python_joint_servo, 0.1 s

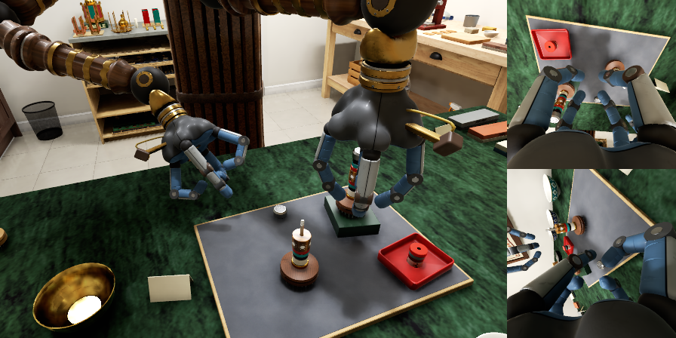R joints 33 71 -111 105 22 -36 -81, 721 107 123, 53 59 -62, -80 11 -58, 15, tips 0 0 178, 35 0 132, 0 34 132, -34 0 132. L joints -24 79 85 67 -77 -90 121, 840 343 201, 0 0 -100, 96 -29 0, 43, tips 0 32 179, 32 0 179, 0 -31 179, -32 0 179. Torso joints 420. Base. Camera 1256 189 527, -83 -4 -55, -2 100 -3
right.servo_j([0.583, 1.238, -1.939, 1.835, 0.390, -0.628, -1.416])
right.gripper.move(0.015)
right.move_thumb(0.000, 0.000, 0.178)
right.move_index(0.035, 0.000, 0.132)
right.move_middle(0.000, 0.034, 0.132)
right.move_ring(-0.034, 0.000, 0.132)
left.servo_j([-0.422, 1.376, 1.478, 1.164, -1.348, -1.574, 2.115])
left.gripper.move(0.043)
left.move_thumb(0.000, 0.032, 0.179)
left.move_index(0.032, 0.000, 0.179)
left.move_middle(0.000, -0.031, 0.179)
left.move_ring(-0.032, 0.000, 0.179)
torso.move(0.420)
base.move(0.000, 0.000, 0.000)

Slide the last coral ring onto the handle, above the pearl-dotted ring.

right.servo_j([0.583, 1.240, -1.939, 1.837, 0.391, -0.630, -1.416])
right.gripper.move(0.014)
left.servo_j([-0.336, 1.373, 1.479, 1.148, -1.347, -1.566, 2.043])
left.move_index(0.031, 0.000, 0.179)
left.move_middle(0.000, -0.032, 0.179)
left.move_ring(-0.031, 0.000, 0.179)
torso.move(0.419)
